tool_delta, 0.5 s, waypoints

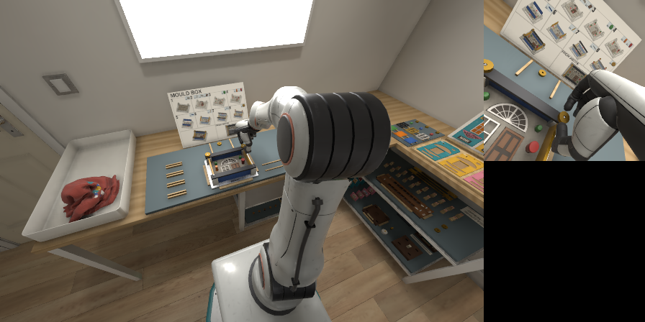R 10 586 639, 1 100 -1, -34 1 94, 16, tips 24 40 155, 24 93 157, 9 62 105, -14 57 94, -30 55 84. Base. Camera 669, 0 74 68, 100 0 0

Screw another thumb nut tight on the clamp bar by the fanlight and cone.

R501502500499500441499t501500500i500500500m500500500r500500500l501500500 B500500500
